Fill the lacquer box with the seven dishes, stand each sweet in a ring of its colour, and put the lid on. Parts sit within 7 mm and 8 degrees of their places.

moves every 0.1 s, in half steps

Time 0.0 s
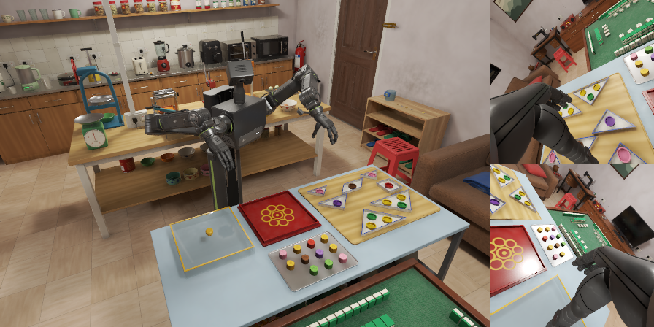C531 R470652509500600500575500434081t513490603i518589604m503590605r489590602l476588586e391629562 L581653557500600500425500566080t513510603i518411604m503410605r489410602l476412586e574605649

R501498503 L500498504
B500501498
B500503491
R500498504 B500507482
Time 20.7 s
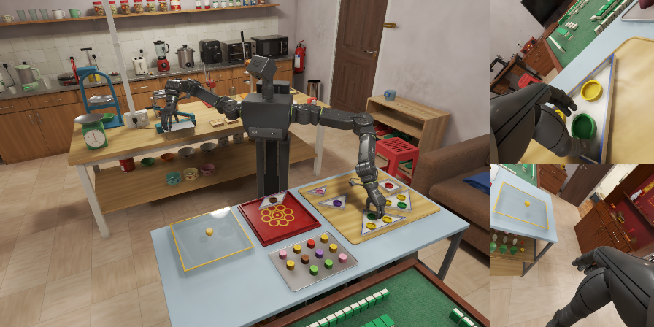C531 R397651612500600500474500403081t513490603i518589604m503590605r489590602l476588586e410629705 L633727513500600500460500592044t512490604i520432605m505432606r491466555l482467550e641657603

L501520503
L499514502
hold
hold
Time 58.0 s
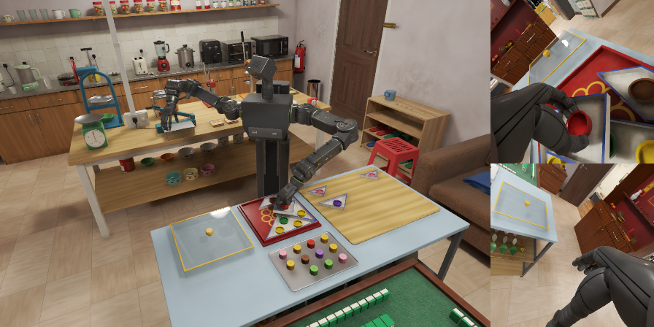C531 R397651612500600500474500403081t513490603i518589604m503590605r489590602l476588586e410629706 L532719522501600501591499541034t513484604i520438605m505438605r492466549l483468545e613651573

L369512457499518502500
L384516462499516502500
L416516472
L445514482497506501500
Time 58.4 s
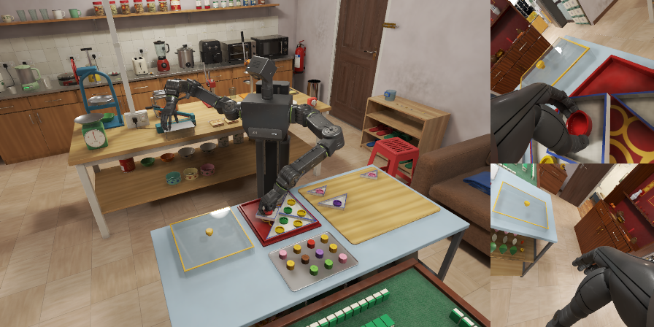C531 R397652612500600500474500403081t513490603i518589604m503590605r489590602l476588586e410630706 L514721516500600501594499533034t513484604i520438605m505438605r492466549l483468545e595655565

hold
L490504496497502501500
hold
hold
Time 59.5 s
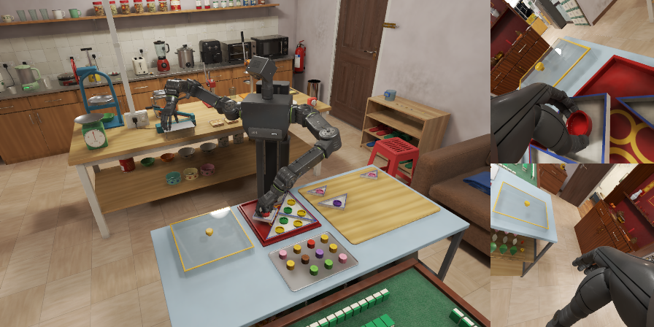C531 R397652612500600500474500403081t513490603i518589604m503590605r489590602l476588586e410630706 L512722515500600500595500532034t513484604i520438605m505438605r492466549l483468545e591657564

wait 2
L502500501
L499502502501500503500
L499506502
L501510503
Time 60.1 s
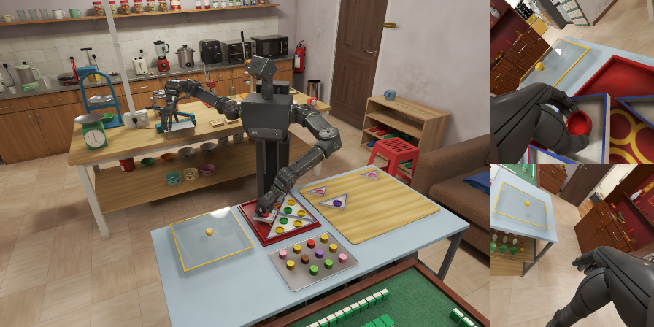C531 R397652612500600500474500403081t513490603i518589604m503590605r489590602l476588586e410630706 L512723515499600500595500532034t513484604i520438605m505438605r492466549l483468545e591657564

L502516501
L502520501
L502522501
L502520501
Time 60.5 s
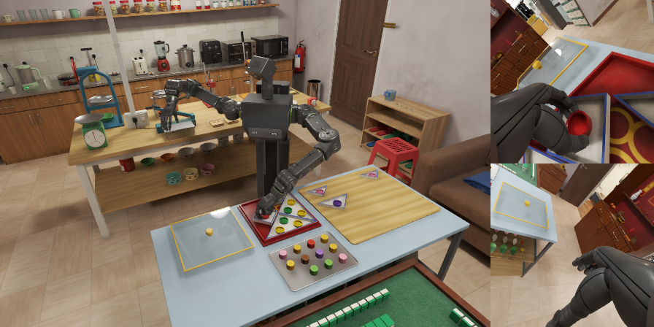C531 R397652612500600500474500403081t513490603i518589604m503590605r489590602l476588586e410630706 L512726515499600500595501532034t513484604i520438605m505438605r492466549l483468545e591659564

L502516501
L502510501
hold
hold
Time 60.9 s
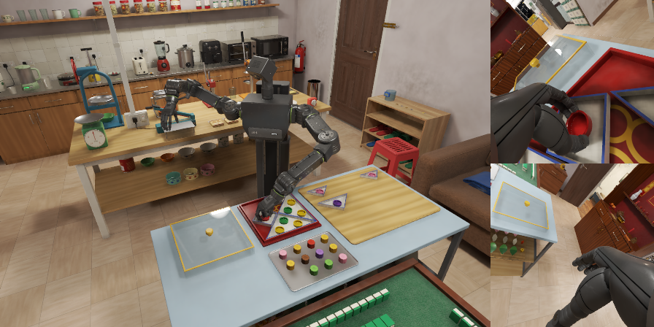C531 R397652612500600500474500403081t513490603i518589604m503590605r489590602l476588586e410630706 L512728515499600500595501532034t513484604i520438605m505438605r492466549l483468545e590661564

hold
L503500502t501482495i499509498m500510497
Lt500494499i500503500m500503499
L503498502t500501500i500499500m500499500
Lt500501500i500498500
Lt500501500i500498500m500498500
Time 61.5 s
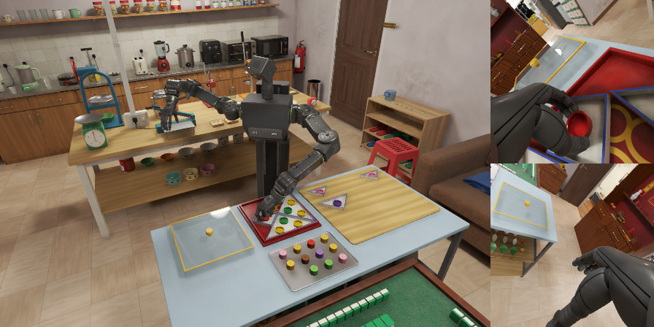C531 R397652612500600500474500403081t513490603i518589604m503590605r489590602l476588586e410630706 L512728515499600500595501532038t513487604i520436605m505436605r492466549l483468545e590661564

Lt500501500i500498500m500498500
Lt500504500i500496500m500495500r500500501l500500501
Lt500503500m500497500r500501502
Lr500501505l500499503
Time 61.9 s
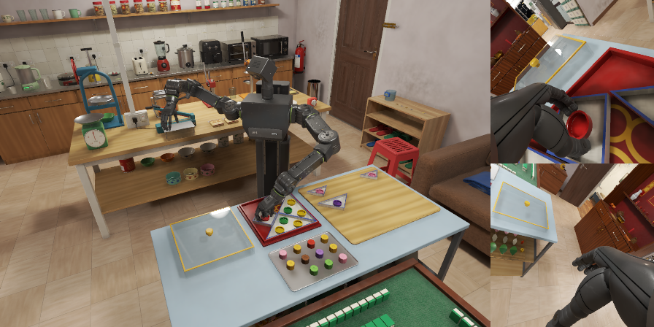C531 R397652612500600500474500403081t513490603i518589604m503590605r489590602l476588586e410630706 L512728515499600500595501532045t513490604i520432605m505432605r492466550l482468546e590661564

hold
Ll500500502
Lr500500502l500500502
L501496503t500499500
L501492503
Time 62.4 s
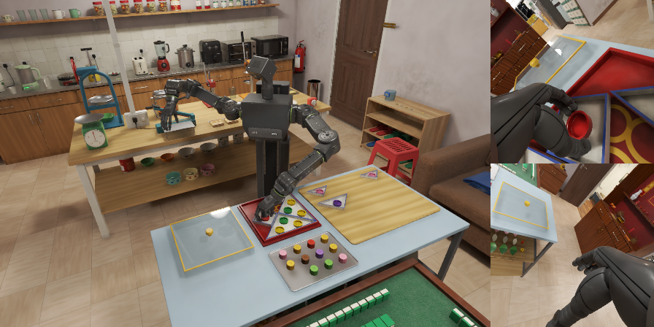C531 R397652612500600500474500403081t513490603i518589604m503590605r489590602l476588586e410630706 L512728515499600500595501532045t513490604i520432605m505432605r492467555l482467550e590661564

L502482501
L502462501
L502444501e504470498
L502442501e506464499
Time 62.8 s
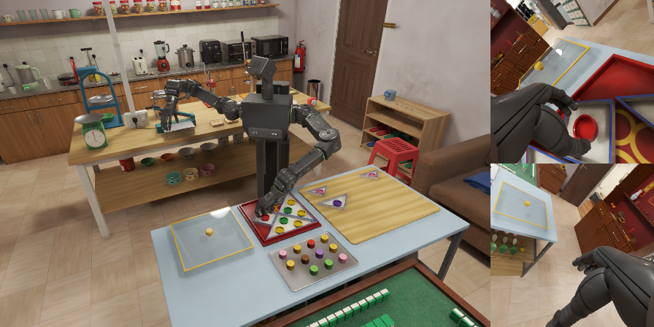C531 R397652612500600500474500403081t513490603i518589604m503590605r489590602l476588586e410630706 L512722515499600500595501532044t513489604i520432605m505432605r492467555l482467550e591658564

Re498498499 L503454502
L502472501
L502486501
hold
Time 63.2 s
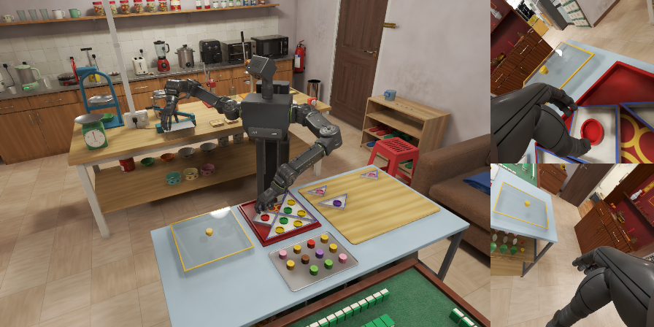C531 R397652612500600500474500403081t513490603i518589604m503590605r489590602l476588586e410630706 L512718515499600500595501532044t513489604i520432605m505432605r492467555l482467550e592654564

hold
Li499500500
Lt500502501i499497501m500504498
Lt500509501i497490501m499518490
Lt499516500i495485500m499528474
Lt500517498i495484498m500525467
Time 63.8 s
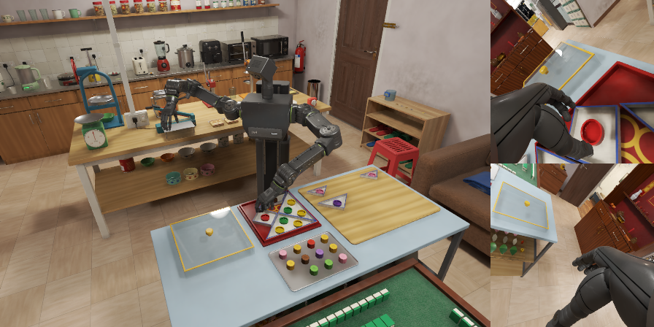C531 R397652612500600500474500403081t513490603i518589604m503590605r489590602l476588586e410630706 L512718515499600500595501532049t513498605i517422607m504451594r492467555l482467550e592654564

Lt500513498i495489497m501511472
Lm501504485
Lm500502494
Lm500501495
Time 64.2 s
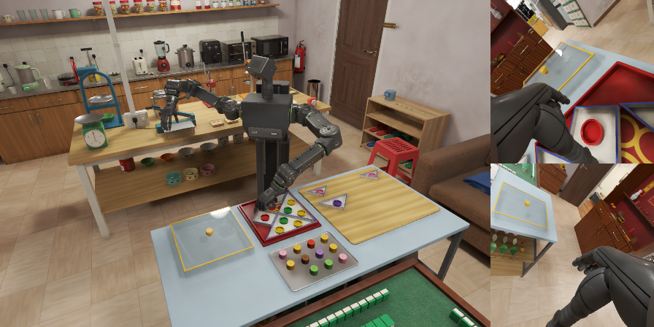C531 R397652612500600500474500403081t513490603i518589604m503590605r489590602l476588586e410630706 L512718515499600500595501532061t513511603i513411604m505464566r492467555l482467550e592654564

L503498502t500497501i500503501
L508498505t500492502i500508502
L517498511t500487501i500511501
L538500526t500487500i500512500
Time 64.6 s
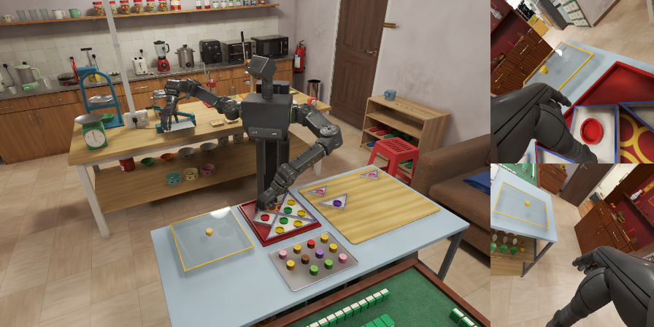C531 R397652612500600500474500403081t513490603i518589604m503590605r489590602l476588586e410630706 L513718515499600500595501532049t513503605i513419606m505464562r492467555l482467550e592654564

L562500544500498500500t500490500i500511500
L589500561t500495500i500505500
L608500573500496500500t500494500i500505500
L617502581t500495500i500504500
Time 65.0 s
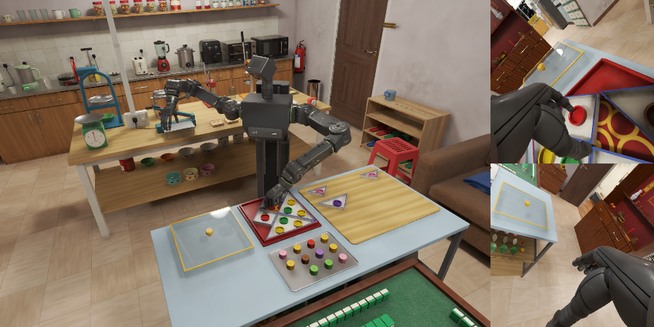C531 R397652612500600500474500403081t513490603i518589604m503590605r489590602l476588586e410630706 L524718523499600499594501533034t513493605i513429605m505464562r492467555l482467550e605652569

L620502583501496498500t500501500i500502500
L622502584503496499500t500501500i500502500
L622502584503496499500t500495500i500506500
L622502584503496499500t500499500i500501500
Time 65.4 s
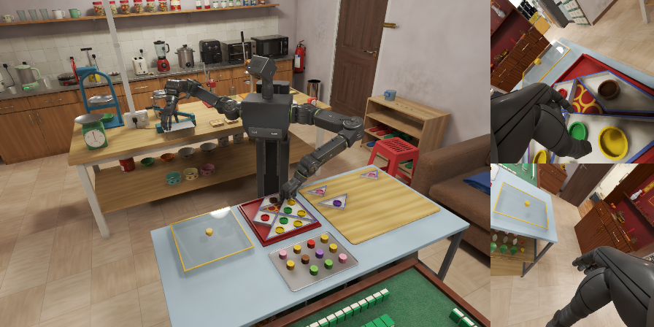C531 R397651612500600500474500403081t513490603i518589604m503590605r489590602l476588586e410630706 L542718536499600499593501536030t513491605i513433605m505464562r492467555l482467550e624652581

L621502586501496498500t500498500i500501500
L621502586501496498500t500501500i500497500
L621502586501496498500
L622506584
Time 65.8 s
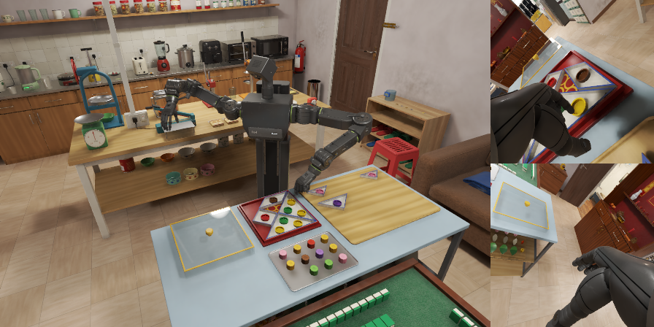C531 R397651612500600500474500403081t513490603i518589604m503590605r489590602l476588586e410630705 L561719549500600499593501538029t513490605i513432605m505464562r492467555l482467550e640654600

L620512583501496498500
L612522578
L598530569500496500500e532520622
L574530552e521518594
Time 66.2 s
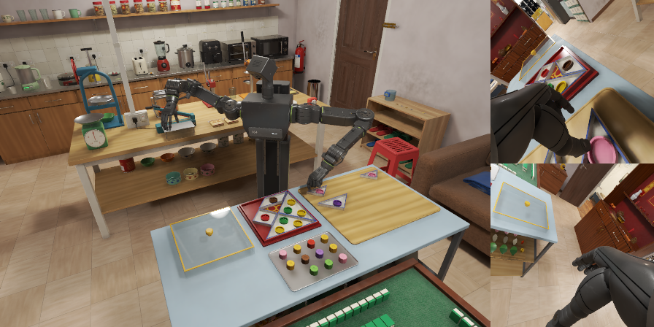C531 R397651612500600500474500403081t513490603i518589604m503590605r489590602l476588586e410630705 L579721561500600499592500540029t513490605i513432605m505464562r492467555l482467550e648657621

L547524534
L524514518
L512508508
hold
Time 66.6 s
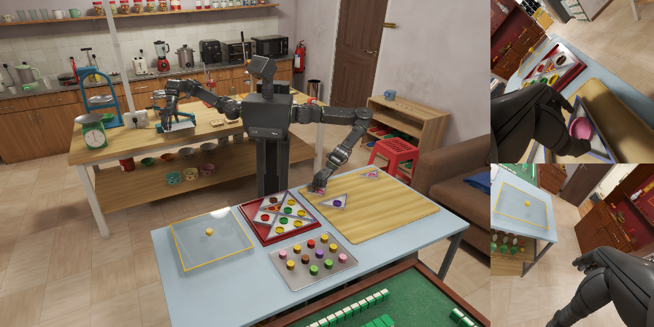C531 R397651612500600500474500403081t513490603i518589604m503590605r489590602l476588586e410630705 L584725565500600499592501540029t513490605i513432605m505464562r492467555l482467550e649659629

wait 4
L499500502
L497500501
hold
hold
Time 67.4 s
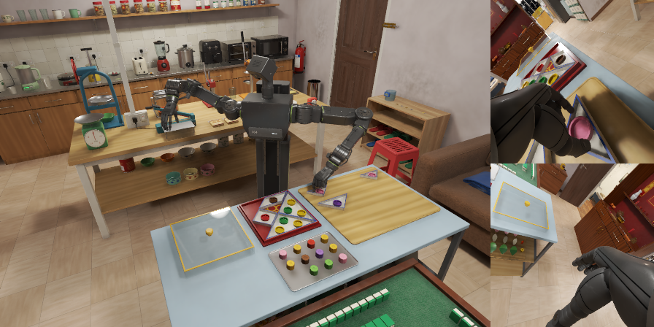C531 R397651612500600500474500403081t513490603i518589604m503590605r489590602l476588586e410630705 L584725565500600499592500540029t513490605i513432605m505464562r492467555l482467550e649659629

hold
hold
L499502502501500498500
L499506502
L499512502
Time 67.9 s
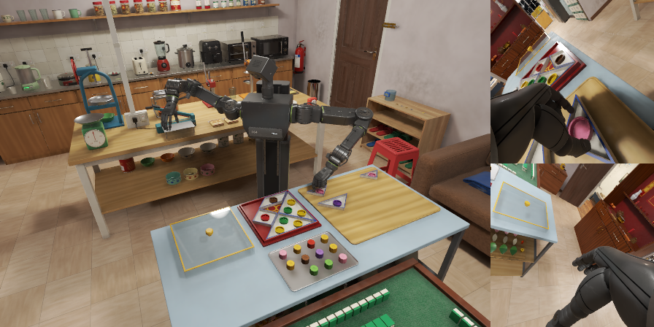C531 R397651612500600500474500403081t513490603i518589604m503590605r489590602l476588586e410630705 L584725565500600500592500540029t513490605i513432605m505464562r492467555l482467550e649659628

L499518502
L499522502
L501522503
L502516501
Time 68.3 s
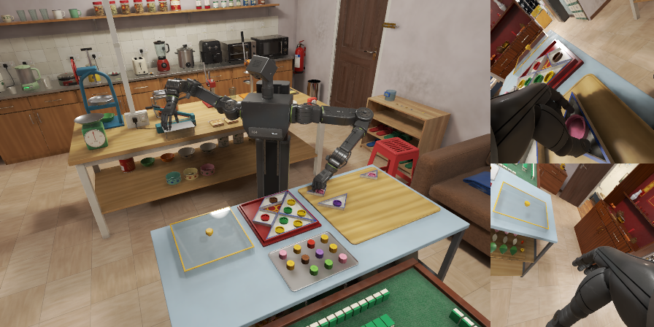C531 R397651612500600500474500403081t513490603i518589604m503590605r489590602l476588586e410630705 L584729565501600500592499540029t513490605i513432605m505464562r492467555l482467550e649659627

hold
hold
hold
L499500502
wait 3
Lt500496500i500504500
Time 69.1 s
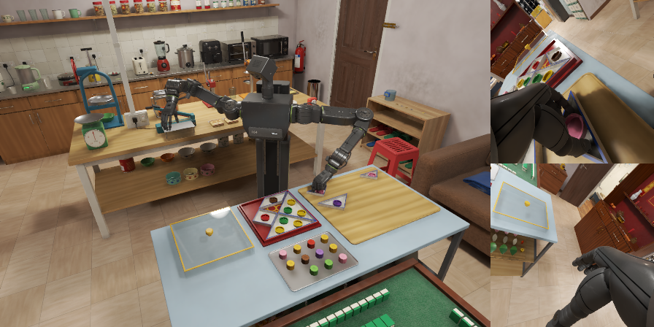C531 R397651612500600500474500403081t513490603i518589604m503590605r489590602l476588586e410630705 L584729565501600500592500540029t513490605i513432605m505464562r492467555l482467550e649658626

Lt500495500i500505500
Li500505500
Lt500495500i500505500
Lt500495500i500505500
Lt500499500i500501500
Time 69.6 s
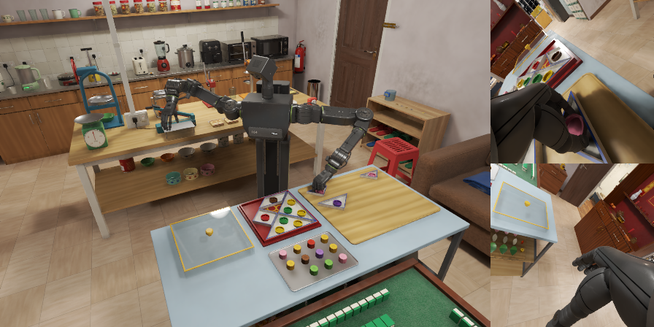C531 R397651612500600500474500403081t513490603i518589604m503590605r489590602l476588586e410630705 L584729565500600500592500540020t513484605i513438605m505464561r492466554l482467549e649658626

Lt500496499i501505499
Lt500492498i501510498m500500498r500499498l500499498
Lt500488497i501513497m500500497r500500497l501500498
Lt501488498i501512498l501500498
Lt501488498i501512498m500500497r500500498l501500498
Lr500500498l500500498
Lm500500497r500500498l500500498
hold
Lm500500497r500500498l500500498
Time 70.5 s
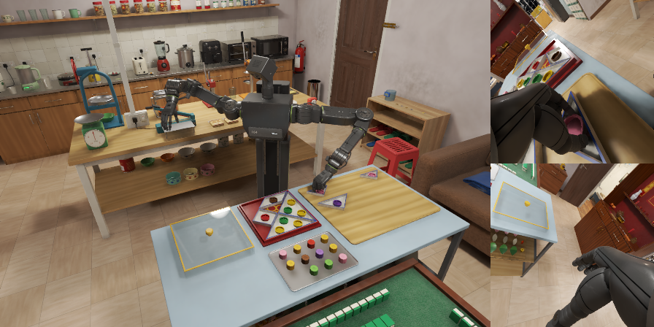C531 R397651612500600500474500403081t513490603i518589604m503590605r489590602l476588586e410630705 L584729565500600500592500540019t513483604i512439605m505464556r492467550l482467545e649659626

hold
hold
Lm500499499r499499499l501501501
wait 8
L502492501
L502484501
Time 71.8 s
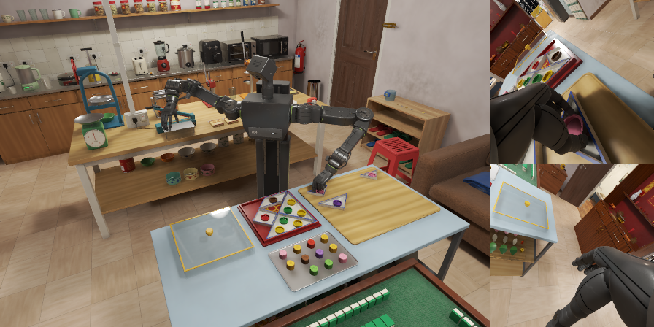C531 R397651612500600500474500403081t513490603i518589604m503590605r489590602l476588586e410630705 L584729565500600500592500540020t513483604i512439605m505463553r491466549l483468545e649659626

L502464501
L500446500
L494440498
L484446492
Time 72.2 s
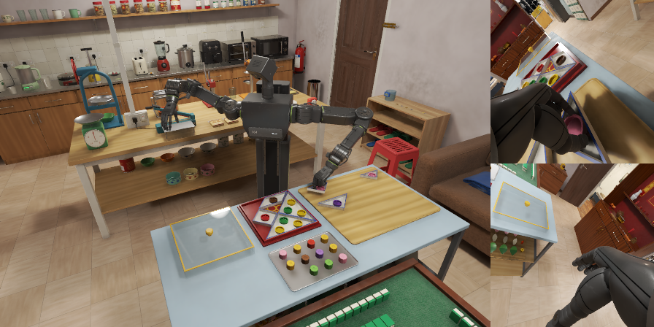C531 R397651612500600500474500403081t513490603i518589604m503590605r489590602l476588586e410630705 L584723565500600500591500540020t513483604i512439605m505463554r491466549l483468545e649658629

L458464480
L430480465
L402492449
L383498438
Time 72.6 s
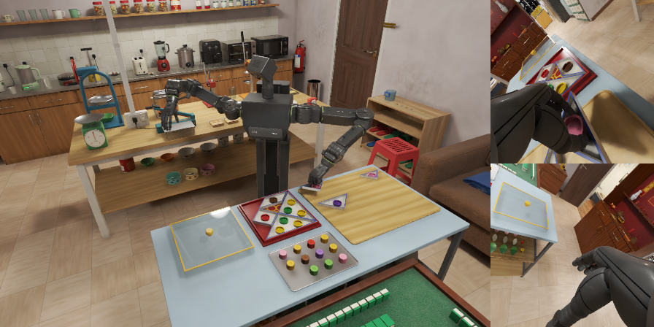C531 R397651612500600500474500403081t513490603i518589604m503590605r489590602l476588586e410630705 L575718561501600500592499540020t513483604i512439605m505463554r491466549l483468545e647657619

L370498432
Re500500500 L364498430e419472347
L361498431e405472355
L361498431e398474366
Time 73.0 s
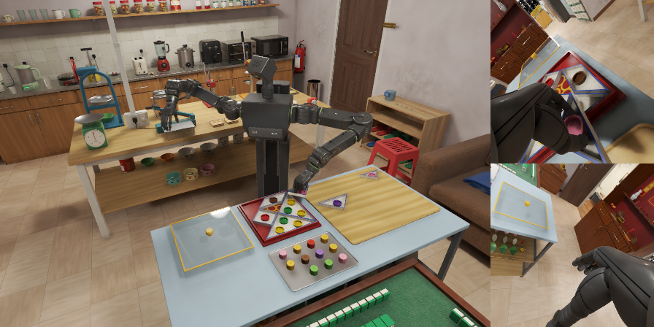C531 R397651612500600500474500403081t513490603i518589604m503590605r489590602l476588586e410630705 L555718549501600501592499540020t513483604i512439605m505463554r491466549l483468545e636653595

L363500429e387482379
L366504431e383492393
L373512436e381498408
Re500500500 L389518444e392506427
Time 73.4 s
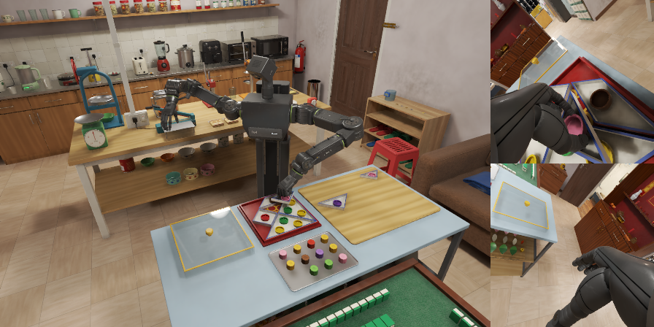C531 R397651612500600500474500403081t513490603i518589604m503590605r489590602l476588586e410630705 L534719538501600501592499540020t513483604i512439605m505463554r491466549l483468545e619651577

L418518457e416506449
L449514472
L475508487
hold
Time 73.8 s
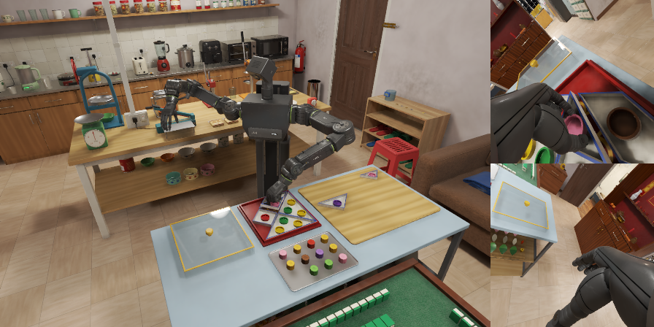C531 R397652612500600500474500403081t513490603i518589604m503590605r489590602l476588586e410630705 L523722533501600501592499540020t513483604i512439605m505463554r491466549l483468545e608652570

hold
L502500501499500502500
hold
hold
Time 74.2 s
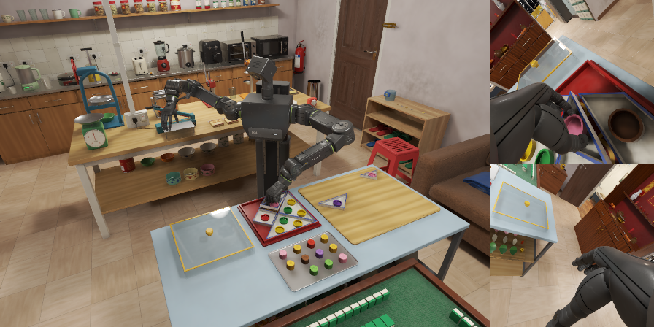C531 R397652612500600500474500403081t513490603i518589604m503590605r489590602l476588586e410630705 L523722532500600500592500540020t513483604i512439605m505463554r491466549l483468545e607652570

L501498503497500501500
L499498502494500501500
L499500502
L499502502494498501500
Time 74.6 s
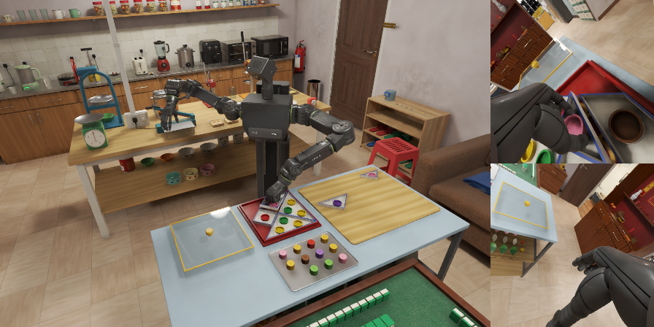C531 R397652612500600500474500403081t513490603i518589604m503590605r489590602l476588586e410630705 L522722532500600498592501540020t513483604i512439605m505463554r491466549l483468545e608652570

L501508503
L501512503
L502518504500500500500
L502520501
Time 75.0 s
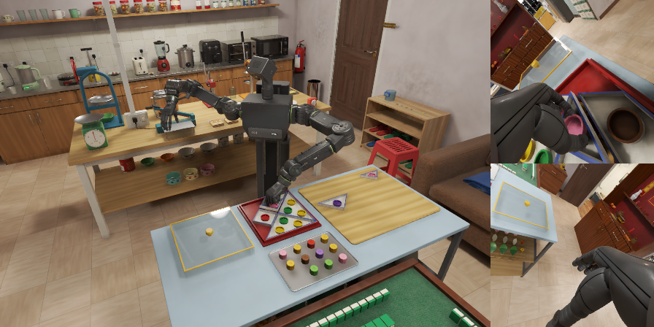C531 R397652612500600500474500403081t513490603i518589604m503590605r489590602l476588586e410630705 L522724532500600497591502541020t513483604i512439605m505463554r491466549l483468545e607653570

L502522501
L502522501
L503518502
L503512502
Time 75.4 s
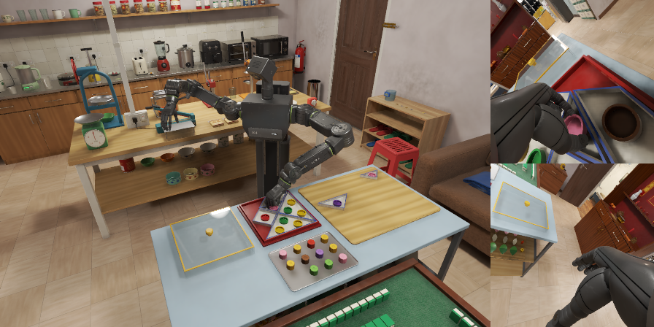C531 R397652612500600500474500403081t513490603i518589604m503590605r489590602l476588586e410630705 L522728532500600497591501541020t513483604i512439605m505463554r491466549l483468545e607655570

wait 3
Lt501494499i501506499
L502500501t501500500i500501500
Lt500501500i500499500
Lt500502500i500499500
Lt500502500i500498500
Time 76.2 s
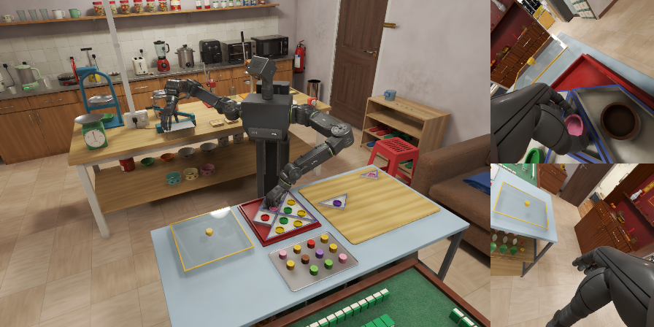C531 R397652612500600500474500403081t513490603i518589604m503590605r489590602l476588586e410630705 L522728532500600497591501541022t513485604i512436605m505463554r491466549l483468545e607655570

Lt500503500i500497500
L502498501t500506500i500495500m500501503r500500502l500500501
Lt500506500m500501506r500502502l500500503
Lt500506500m500501506r500500504l500500502
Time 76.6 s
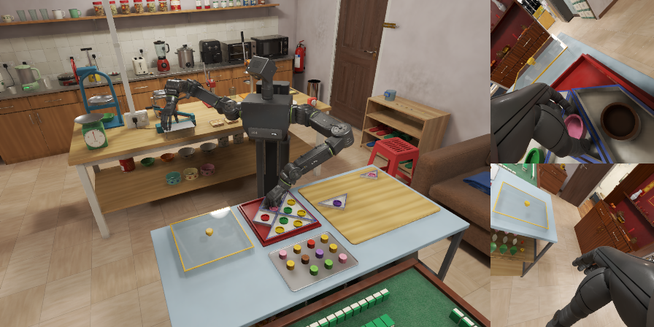C531 R397652612500600500474500403081t513490603i518589604m503590605r489590602l476588586e410630705 L522728532500600497591501541029t513490604i512432605m505464558r492467551l482468547e607655570

Lt500502500m500500505
Lt500499500r500500502l500500501
Lm500500502r500500502l500500501
L502496501l500500501
L502492501r500500502l500500501
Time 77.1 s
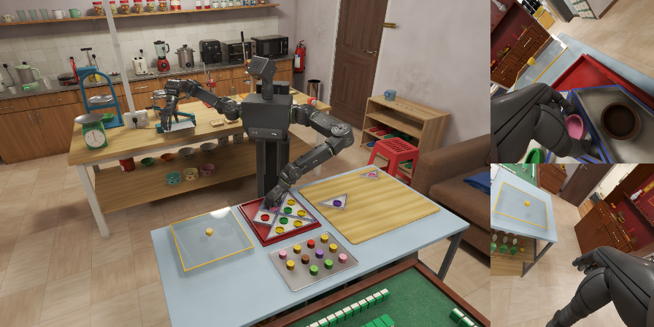C531 R397652612500600500474500403081t513490603i518589604m503590605r489590602l476588586e410630705 L522728532500600497591501541030t513490604i512431605m505464562r492467554l482468548e607655570

L501478503
L501460503l501499501
L505450503
L510454506l500499501
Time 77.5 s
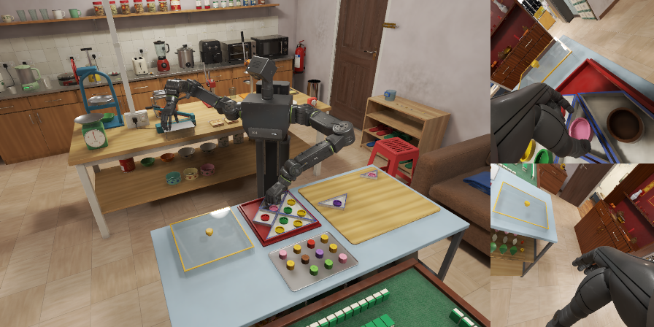C531 R397652612500600500474500403081t513490603i518589604m503590605r489590602l476588586e410630705 L522722533500600497591501541030t513490604i512431605m505464562r492467555l482467550e608653570

L530468517
L558482528e552484530
L589492542
L617496555
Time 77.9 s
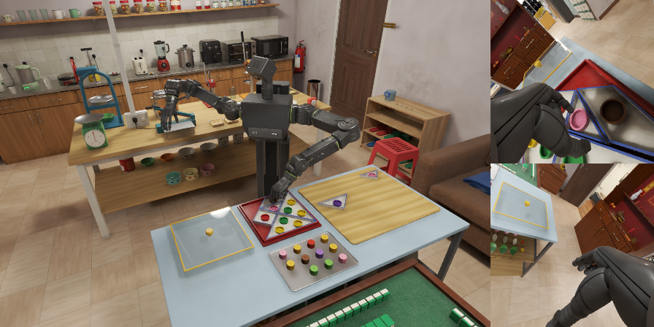C531 R397652612500600500474500403081t513490603i518589604m503590605r489590602l476588586e410630705 L531719537500600497591502541029t513490604i512431605m505464562r492467555l482467550e615651574

L633500563
L640500567
L641500568503500499500
L643500570
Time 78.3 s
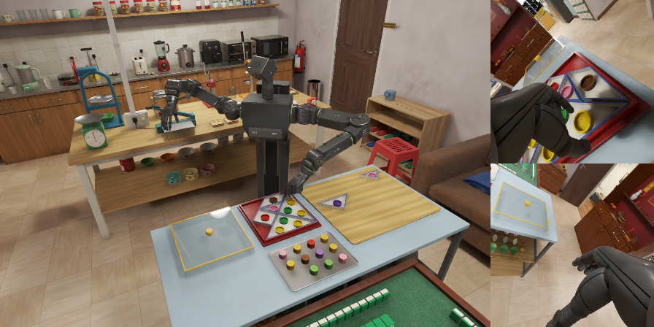C531 R397651612500600500474500403081t513490603i518589604m503590605r489590602l476588586e410630705 L553719547500600497591502541029t513490604i512431605m505464562r492467555l482467550e633652590

L643500570
L643500570503502499500
L643500570
L643500570
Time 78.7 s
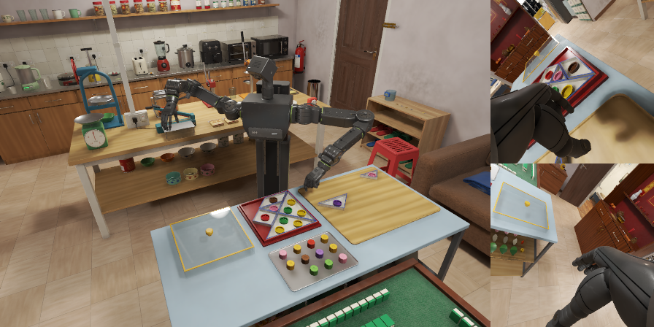C531 R397651612500600500474500403081t513490603i518589604m503590605r489590602l476588586e410630705 L575719557499600497591502541029t513490604i512431605m505464562r492467555l482467550e646657614

L643500570
L643500570e516530654
L643500570e504528647
L643502570503500499500e494526636
